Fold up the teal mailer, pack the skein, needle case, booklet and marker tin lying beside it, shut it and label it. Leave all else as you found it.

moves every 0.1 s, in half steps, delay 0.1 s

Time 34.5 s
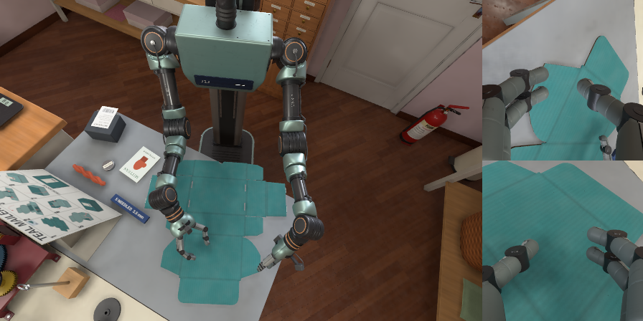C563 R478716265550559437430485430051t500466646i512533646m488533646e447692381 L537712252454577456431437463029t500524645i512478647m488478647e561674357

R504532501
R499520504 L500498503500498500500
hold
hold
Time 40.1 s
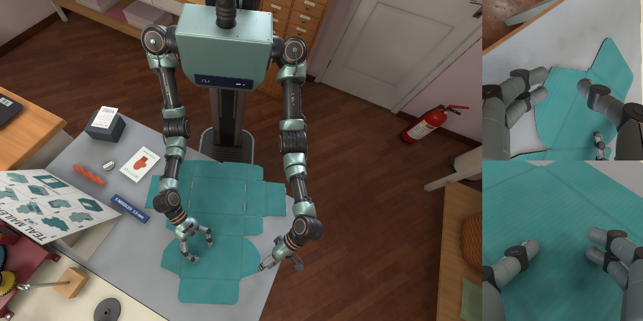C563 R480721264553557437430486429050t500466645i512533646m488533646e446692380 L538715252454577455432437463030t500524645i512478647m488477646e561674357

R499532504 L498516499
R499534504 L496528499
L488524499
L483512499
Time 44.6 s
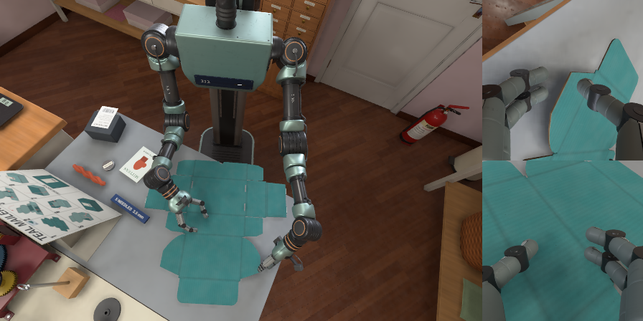C563 R474716292564555446444485418049t500465646i512532647m488531646e442704399 L538718252454577455432437463030t500524645i512478647m488477647e561674357

R474500611496474495500i500501500
R475498609496474495500
R476498607496474495500
R477502603498474493500 L496498502499500502500
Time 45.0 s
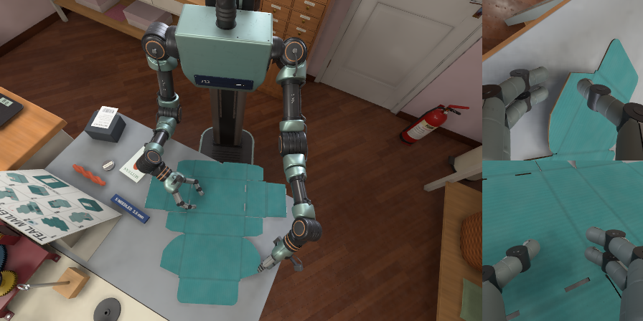C563 R469716315574551457459484410048t500467646i512532647m488531646e431709414 L538718251454577455432437463030t500524645i512478647m488477647e561674357

R486518572498482496500 L477498497495504504500
R494532538 L456500495492506504500
R499542522 L444500490491508506500
R499540517 L446496492490508507500t500501500i500499500
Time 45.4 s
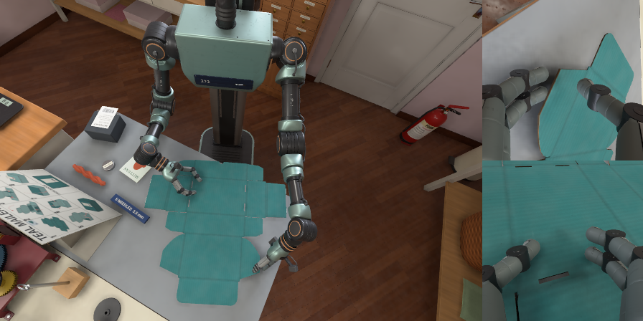C563 R467721328580549464468483407048t500467646i512532647m488531646e421710426 L532718250451574454432434467030t500524645i512478647m488477647e559674357

R499534512 L455478496491508506500
R496532505502500504500t500495501 L468458503491510506500t500503500i500497500m500498500
Rt500492502 L479430514486516505500m500498500
Rt500490502 L488414529481522505500t500504500i500496500m500497499
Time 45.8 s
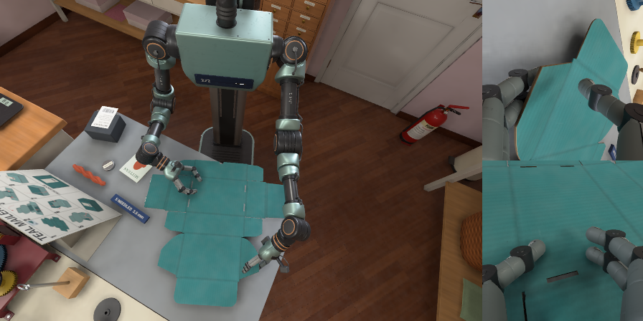C563 R468722329581546464468484407042t500473644i512532647m488533646e421710428 L524711250444568452433429477034t500526645i512476647m488473647e556674357

Rt500489502m500500501 L494414541475530503500
Rt500488502 L497418548469536501500t500504500i500496500m500498499
Rt500487503 L497428553466542499500m500500499
R495530504t500487503 L498438556465544496500t500504500i500496500m500500499
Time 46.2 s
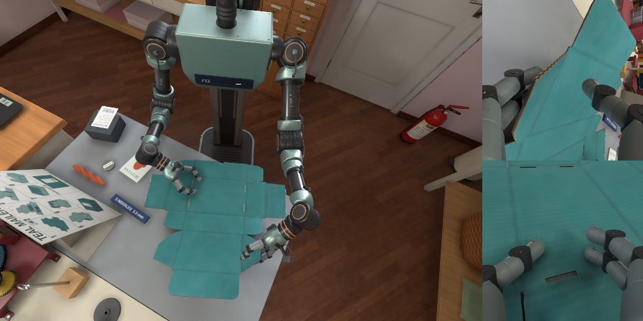C563 R468722329581546464468484407043t500472644i512532647m488531646e421710428 L522694259433558454432427507044t500530645i512471647m488467647e560681362

Rt500486503 L498446559465544496500
Rt500485503m500502501 L498454559466542495500t500503500i500496500m500501499
Rt500484503 L500460563465544493500m500503499
Rt500483503 L500466566465544493500t500503500i500497500m500502499
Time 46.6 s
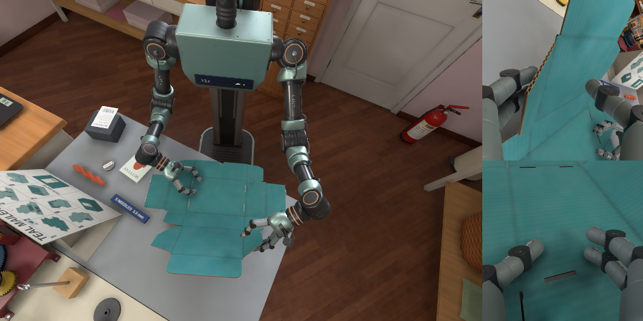C563 R467721329581546464468484407043t500471645i512532647m488531646e421710428 L522683272422550463438436546051t500533645i512467647m488463647e566684366

Rm500503501 L502470570465544493500m500503499
Rt500482502 L503474572466544495500t500503500i500497500
Rt500481502m500504501 L505478576466544495500
Rt500480502 L506486578468542493500t500503500i500498500m500503500
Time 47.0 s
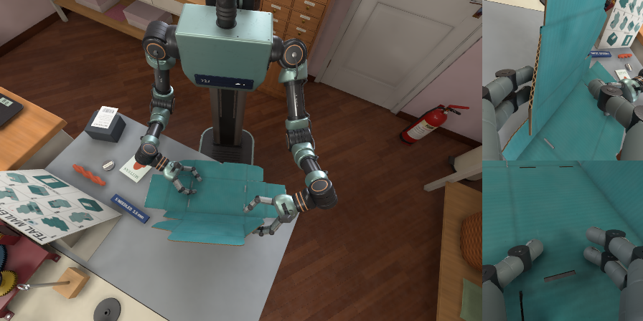C563 R467721329581546464468484407044t500471645i512532647m488530647e420710428 L523677287414546477456456578057t500536645i512463647m488462646e572687370

Rm500505501 L508494579466542492500t500502500
Rt500479502 L509498577468540493500
Rt500478502m500505501 L504500551481526495500
Rt500478501m500506500 L499500517494510498500
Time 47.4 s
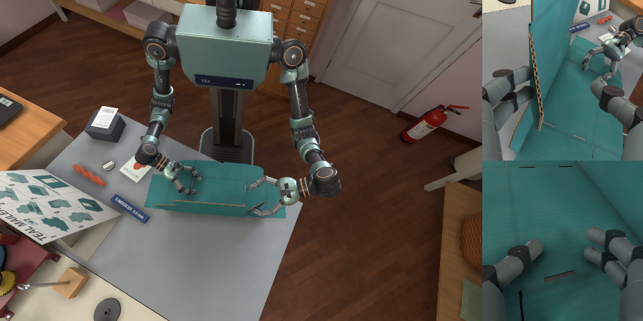C563 R467721329581546464468484407044t500470645i512532647m488531647e420710428 L525675304412546491479479595059t500538645i512461647m488462646e579690376

Rm500505500
Rt500478501
Rm500498500
Rm500497500 L499502514496506499500t500501500m500502501
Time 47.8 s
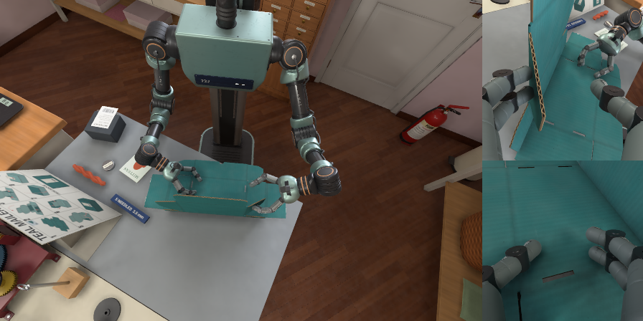C563 R467721328581546464467485407048t500469644i512532647m488536647e420710427 L525676305412547492481480596059t500538645i512461647m488462646e580690377

Rm500496500 L503506550482522494500
Rt500479502m500496499 L507514580472534491500
Rm500496499 L509524594468538489500
Rm500496499 L507536596470534487500
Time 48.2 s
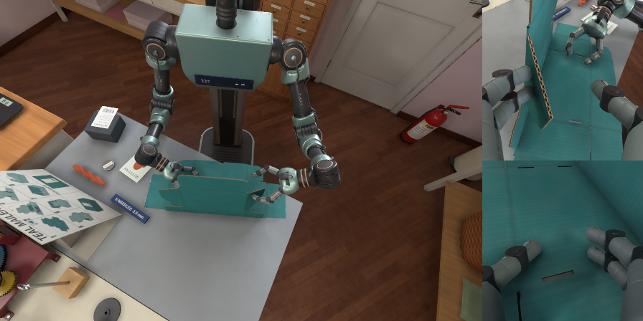C563 R467721328581546464467485407048t500468644i512532647m488534647e420710427 L527678317413550500497495600060t500539645i512461647m488462647e584692381

L505544592476524485500i500502500
Rm500497500 L502544580482514487500
L500524543i500501500
L496498495503500500500
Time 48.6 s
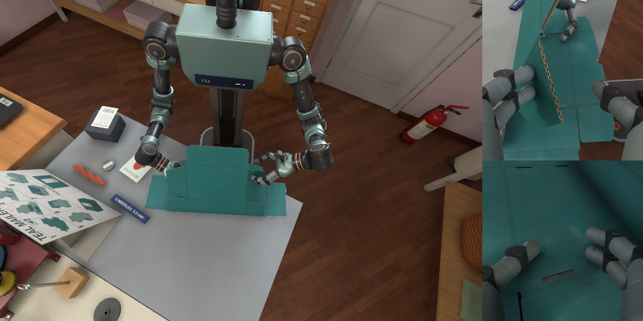C563 R467721329581546464468485407047t500468644i512532647m488532646e421710427 L528686335419558503512511599059t500539645i512462647m488463647e593695395

Rt500480502 L494466438516492509500
L489450402525482517500i500499500m500501499
L486452386532468517500m500500499
Rt500481502m500499500 L483462384539456515500t500499500i500501500m500501499
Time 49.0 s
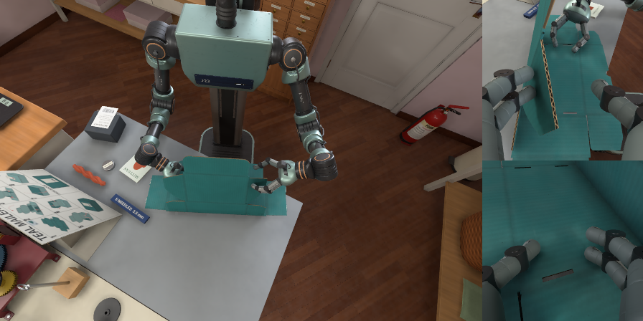C563 R467721328581546464468485407047t500468645i512532647m488531646e421710427 L527679321414552503503499600059t500539645i512462647m488464647e587693387

L483476387543450513500i500501500
L482488391543448513500m500501500
Rt500482502m500500501 L485500398543448510500t500494499i500505499m500505500
Rm500501500 L488510403541446509500t500487498i500510498m500509499
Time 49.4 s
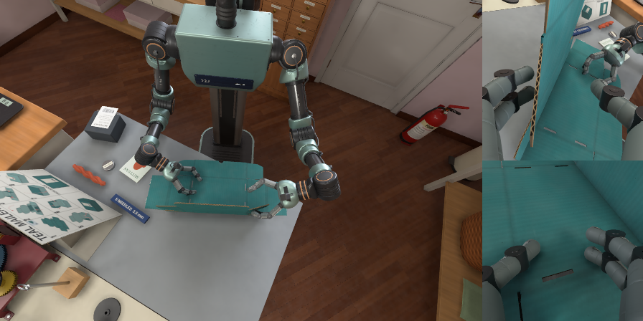C563 R467721328581546464468485407047t500468645i512532647m488531646e421710427 L523675297412545487471468590058t500538645i512463647m488464646e578689374

L490520407542446507500t500480495i500515497m500515497
L492528411544446508500t500486497i500510498m500511498
Rt500482502 L494534415542446507500t500507503i500497502m500497502
L497540418542446507500t500510504i500495503m500494503
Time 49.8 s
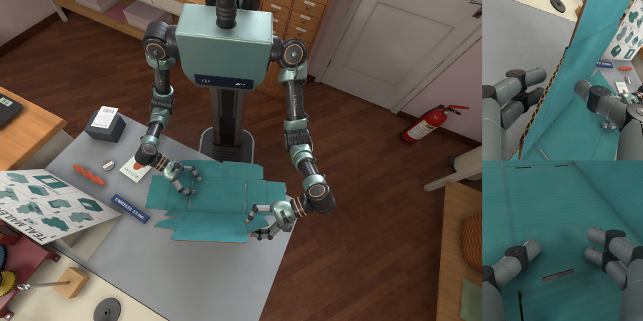C563 R467721329581546464468485407047t500468645i512532647m488531646e421710427 L522680278417547470445441560027t500520642i512476644m488476644e570686368

Rt500483502 L500546424541448506500m500495502
Rm500501500 L512538441535454504500t500501500i500500501m500500501
L541512476519474502500i500501500m500501500
R491520508m500502500 L566492502508490503500t500499500i500502500
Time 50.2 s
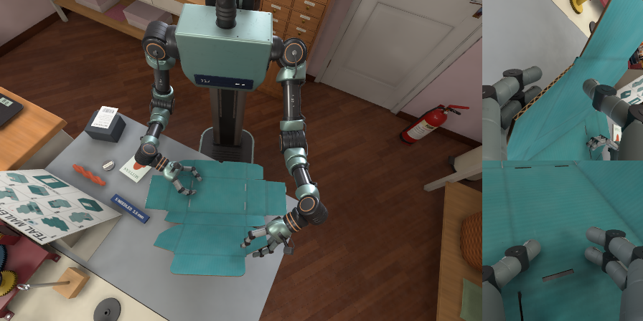C563 R467721329581546464468485407047t500468645i512532647m488531646e421710427 L523688264427554457434428522042t500530645i512471647m488471647e564682364

R476494509 L572488512502498504500t500494499i500505499m500505499
R452474511502498511500t500481501i500503500m500504500 L560494508504502505500t500496501i500504500m500504500
R426474512502498514500t500488500m500502500 L542500504507504510500t500493498i500507498m500507498
R416490511505500514500t500499499i500500499m500499500 L532506501509504514500t500499500i500502500m500501500
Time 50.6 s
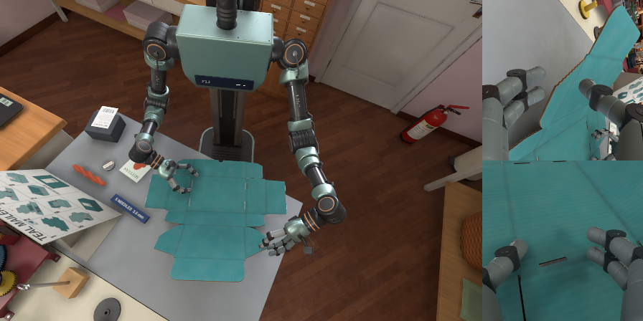C563 R461718330579551466469485406066t500451647i512533647m488534646e414708428 L537686265426553459437425519034t500526645i512475647m488475647e573681365

R424508510506500512500t500501499i500502500m500502500 L531510499509504514500t500495499i500504499m500503499
R442522506504500508500t500510499m500502500 L527510498509504512500t500488497i500509498m500509498
R468536503t500508500i500497500m500497500 L516506499t500501500i500500501m500500501
R483538502t500519498i500487498m500486498 Lt500504501i500498501m500499501
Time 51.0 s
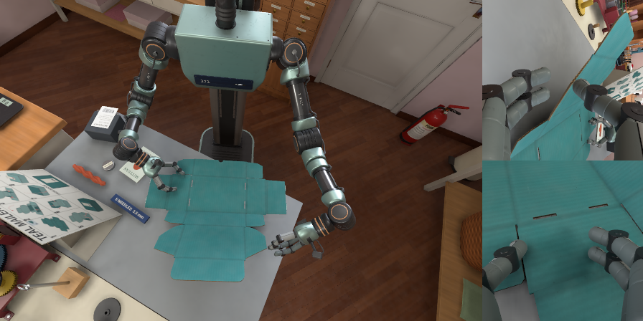C563 R446721332576557468470487406064t500455646i512535647m488535646e397702429 L542688264420548464444418515019t500517643i512482645m488481645e577676363

R489536502t500530494i500478495m500478495 L499500502500500500500t500506502
Rt500506500i500506500m500505500 L497502498500500500500
R490534497501502506500t500504500i500513502m500506501
Rm500507501
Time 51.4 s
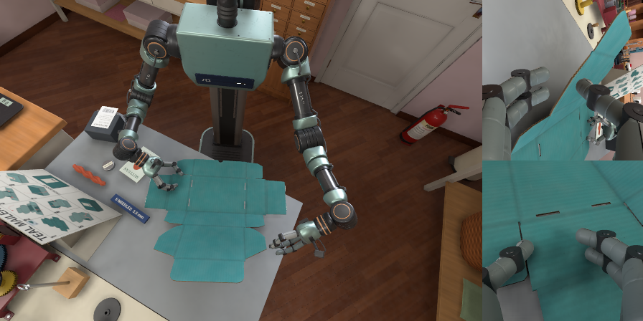C563 R446721332577555468470486406051t500460645i512526645m488532645e397701429 L543688265419547464445418516027t500523645i512479646m488478646e578676362

Rt500505501m500508502
hold
Rt500506501m500509502 L492502494
Rm500510502 L490504493
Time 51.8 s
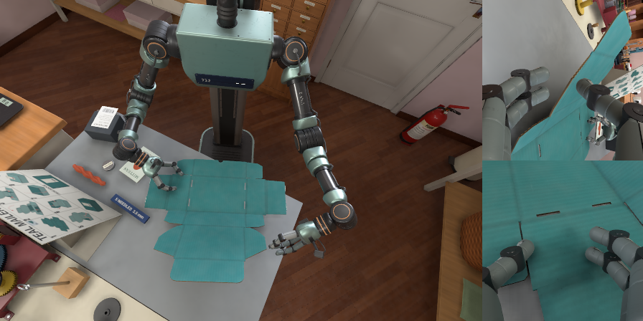C563 R446721333577555468470487405056t500461645i512536647m488532646e397701429 L543688265420547464445418516028t500523645i512478646m488478646e578676362

Rm500510502
Rt500506500m500511502
Rm500512502
Rt500506500
Rt500506500m500513502 L500518497503500502500t500499500i500501500
L508554499508498509500t500492498i500506499m500506499
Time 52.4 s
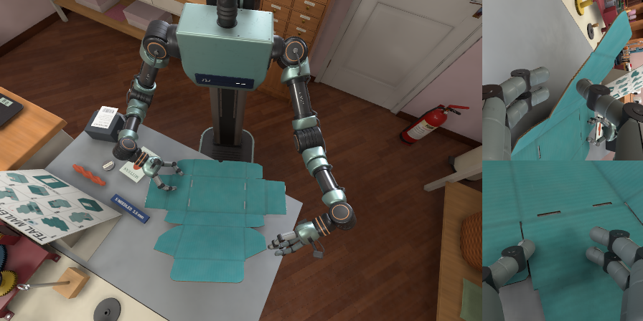C563 R446721333577555468471487405056t500462646i512536647m488533646e396701429 L543688265419547464445418516028t500523645i512478646m488478646e577676362

Rt500506500m500514502 L516582499510498513500t500496500i500505500m500504500
Rm500514501 L518592499512498514500t500497501m500504501
Rt500507499m500515501 L504582498510498513500t500498502i500504501m500503501
Rm500515501 L472558494507498508500t500496500m500504500
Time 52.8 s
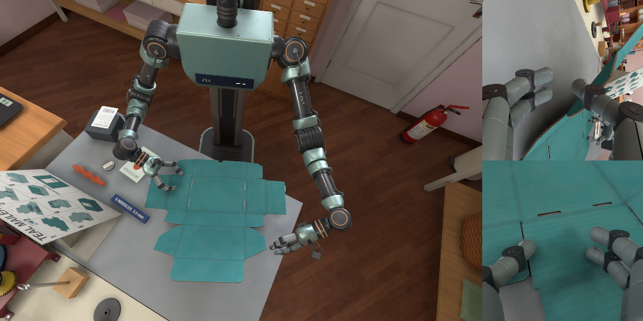C563 R446721333577555468470486405056t500462646i512536647m488533646e396701429 L546702266416543466452413510019t500518645i512483646m488482646e578675362

Rm500512501 L442536491505498504500t500493497i500505498m500506498
L426522492503500500500t500497500i500503500m500503500
L420516492t500495498i500505498m500504498
L419510494t500488495i500511496m500510496
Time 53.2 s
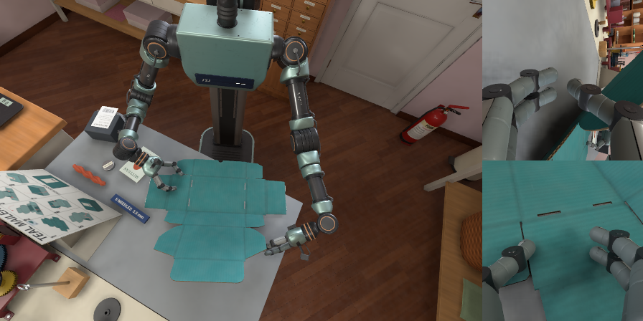C563 R446721333577555468470487406057t500462645i512536647m488537646e396701429 L537711265414540467456410506009t500513644i512487646m488487646e572676361

Rm500511501 L430500507500504500500t500499500i500501500m500501500
L451484531497516500500t500496499i500503499m500504499
Rt500508499 L468474551493528502500t500508504i500494503m500495503
L478476561492534507500t500507503
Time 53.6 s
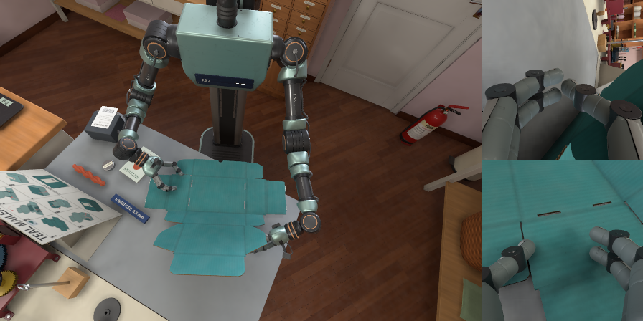C563 R446721333577555468470487406057t500462645i512536647m488537646e396701429 L523710268413540471456411509000t500508643i512492645m488492645e566681363

Rt500508500 L479484567496538512500t500507503
Rm500510502 L478490566500542513500t500504502
L472494564506544509500
L464494561510544503500
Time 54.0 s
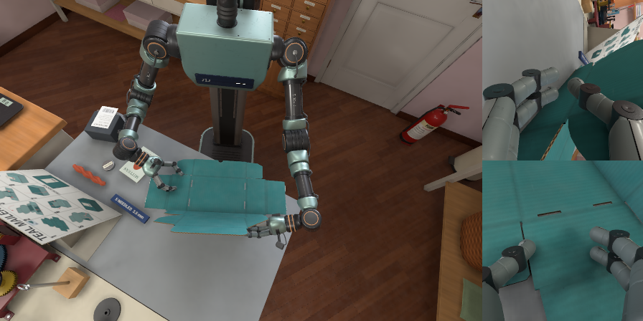C563 R446721333577555468470487406057t500463646i512536647m488537646e396701429 L519706283406533494467408523009t500514646i512488647m488488647e567683365

Rt500508499 L456496557505540496500
Rm500510501 L455494549488534493500
L455498546473528492500t500499499
Rt500509499m500509501 L459500544463524492500
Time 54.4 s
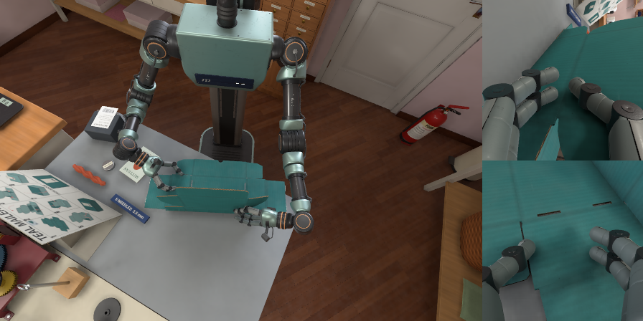C563 R446721333577555468470487406057t500462646i512536647m488537647e396701429 L512704297408533521474409532011t500515647i512488647m488488647e562682363

L465504543459520491500t500498499m500501500
L474508541459516491500
L483512539460512493500
L489518537464508491500
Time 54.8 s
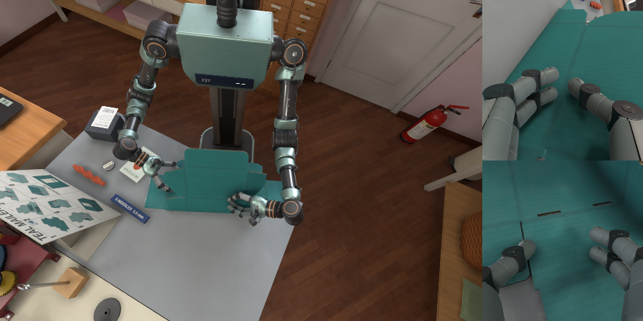C563 R446721333577555468470487406057t500462646i512536647m488537647e396701429 L505704307414546523476424561009t500514646i512488647m488487647e557691371

Rm500508501 L493522535470504490500
Rt500509499 L495526534474502488500m500502499
L495530529481500488500
Rm500504500 L495538526488498489500
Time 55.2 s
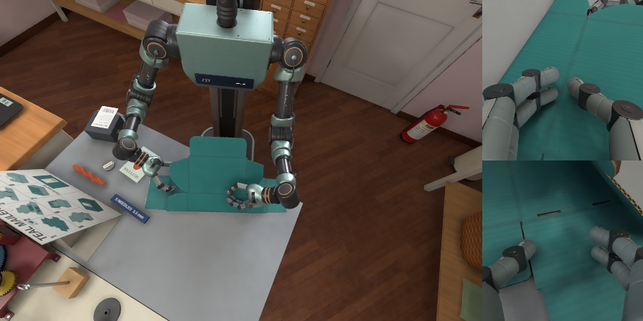C563 R446721333577556468470487405057t500463645i512536647m488540647e396701429 L505707314418556512473444578008t500513646i512488647m488488646e556699382

Rt500506500m500505500 L496528509502500497500
Ri500497500m500497500 L495494474526504512500m500495504
Rt500505500i500495499m500493499 L496472442545500519500m500491506
L502468428554492518500m500492505
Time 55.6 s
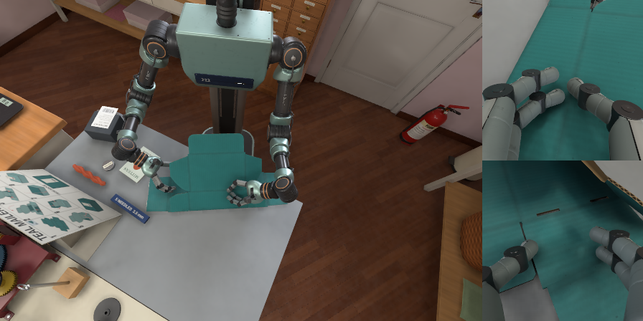C563 R445721333577556469471487405057t500465645i512535647m488544647e396701429 L505709316419557513473444578006t500513646i512488647m488493644e555700383

Rt500505500 L512480434553486513500m500495503
L524492438553480510500m500497501
L536500439551474509500m500501499
Rt500505500i500501501m500497501 L545506441541470509500m500502498
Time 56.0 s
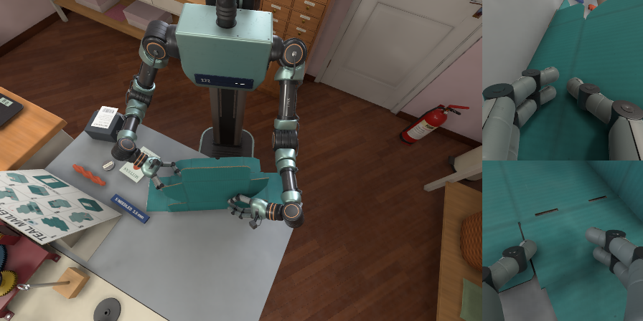C563 R445721333577556469471487405055t500464645i512531646m488541646e396701429 L507704303412540525475416548009t500513645i512488647m488485649e558686367

Rt500504500m500498500 L547508435525464507500m500502498
Rt500503500i500502500 L544510423505456504500
Rt500502500i500502500m500499500 L551506426493458500500
L571498446492474497500
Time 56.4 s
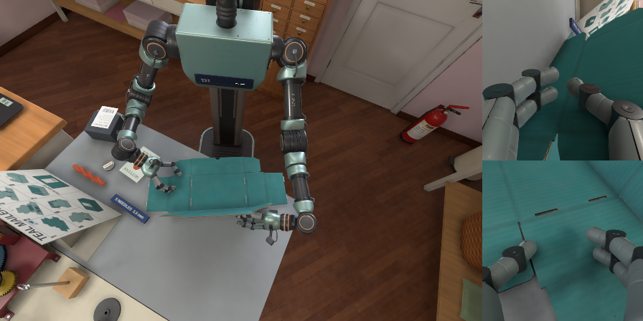C563 R445721332577556469471487405056t500464645i512532646m488540646e396701429 L516705289405531508472407525008t500513646i512488647m488488646e565680362

Rt500503501m500499501 L589488469495488494500t500501500i500499500
Rt500504501i500499500m500498501 L595482484496496492500
R498512496t500505501 L599480492494500491500t500502500i500498500m500498500
R498474496t500505500 L601476496491500488500t500502500
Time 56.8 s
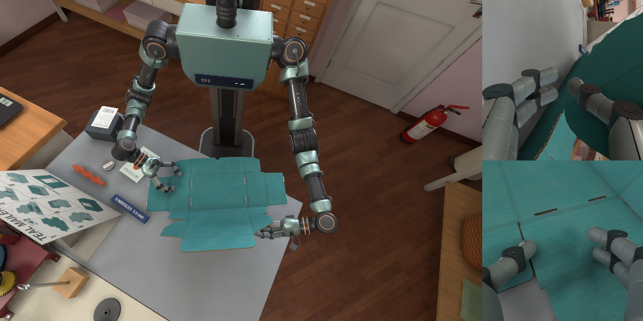C563 R445721332577556469471487405057t500463645i512533646m488540646e396701429 L534703281406535495465410525009t500514646i512487647m488488646e574676361

R498452496 L601474499489500484500t500503500i500497500m500497500
R502460501t500497500i500503500m500497500 L598470507488500483500
L583472510490500487500
L542486507495500494500
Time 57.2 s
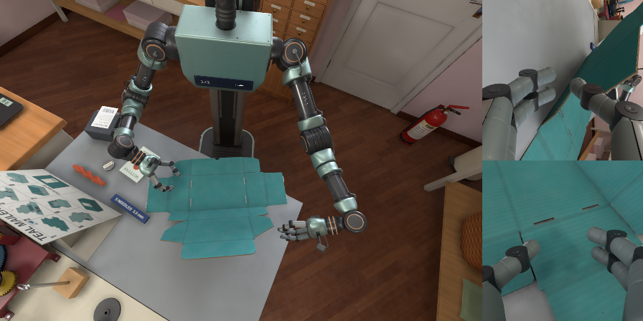C563 R445715331575558468470487406052t500467645i512533646m488538647e393699428 L556698280410544492456416531015t500517646i512485647m488485646e585670361

hold
Rm500499500
hold
hold
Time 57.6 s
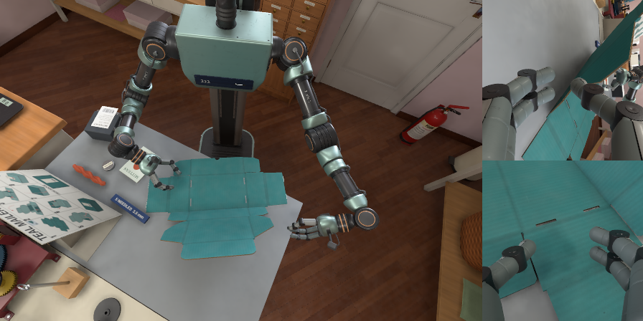C563 R445715332575558467470486406056t500463645i512535646m488537647e393699428 L561696280412546491454418533016t500517646i512484647m488485646e587667361

R500498503 L499498504
L501498506
R500498503 L501496508
L503496510
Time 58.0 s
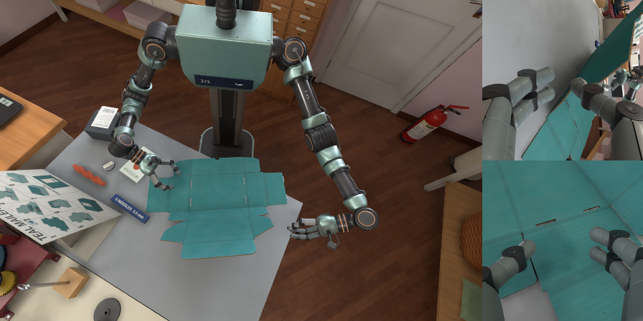C563 R445715332575558467470486406056t500463645i512535646m488536647e393699428 L561696280412546491454418533016t500517646i512484647m488485646e587668361

R500500503
hold
hold
hold
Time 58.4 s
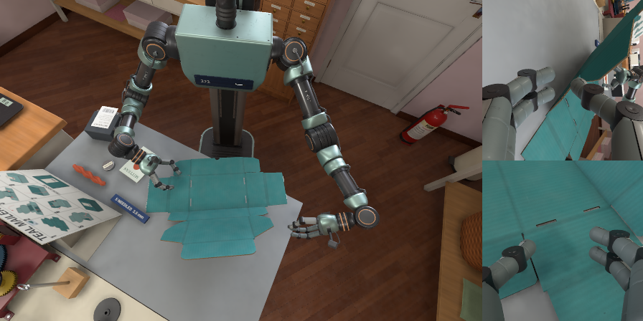C563 R445715332575558467470486406056t500463645i512535646m488536647e393699428 L562696281412546491454418533016t500517646i512484647m488485646e588669362

R500494503 L499494502
R500484503e502488497 L499484502e498482496
R499472502e504474498 L498470503e498468496
R499458502e502460497 L499458504e497456498
R500448503e501456496 L499448504e500454497
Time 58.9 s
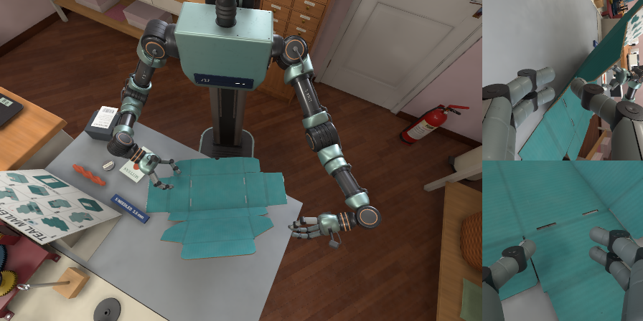C563 R445712332575558467470486406056t500463645i512535646m488536647e392696428 L562693281412546491454418533016t500517646i512484647m488485646e587666362

R500446503e499456494 L500444503e500452497
R499452502e501458496 L500452503e498454496
R499452502e501458496 L500452503e498454496
R499458502e504460498 L499458504e497456498
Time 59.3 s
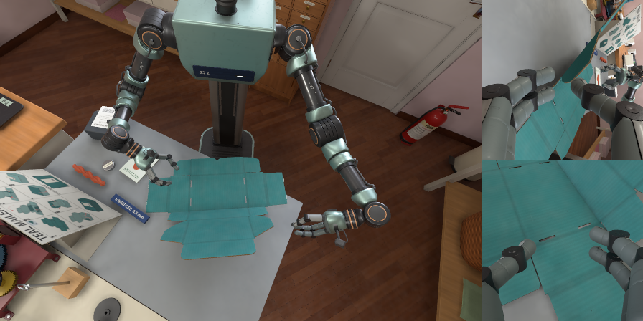C563 R445701332575558467470486406056t500463645i512535646m488536647e392686428 L562682281412546491454418533016t500517646i512484647m488485646e588656362

R500458503e504460498 L499458504e497456498
R500458503e504460498 L499458504e498454496
R500456503e502460497 L499454502e498452496
R499458502e502460497 L499456502e498454496
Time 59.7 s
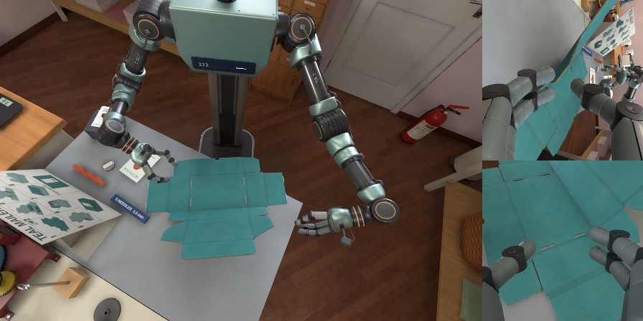C563 R445692332575558467470486406056t500463645i512535646m488536647e392677428 L562673281412546491454418533016t500517646i512484647m488485646e588647362

R499458502e502460497 L498458503e498454496
R499460502e504460498 L499460504e497456498
R500464503e508462499 L499464504e497454498
R500476503e508472499 L500474503e496462495
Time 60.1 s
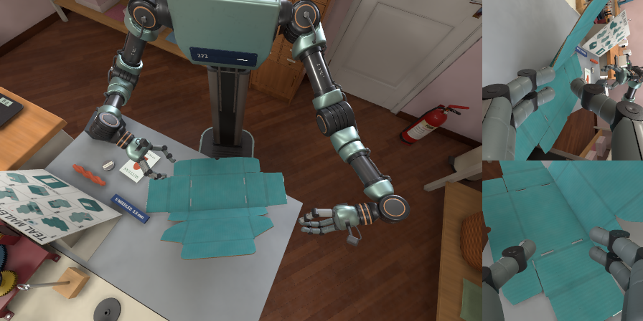C563 R445683332575558467470486406056t500463645i512535646m488536647e392668428 L561664281412546491454418533016t500517646i512484647m488485646e588638362

R500488503
hold
hold
hold
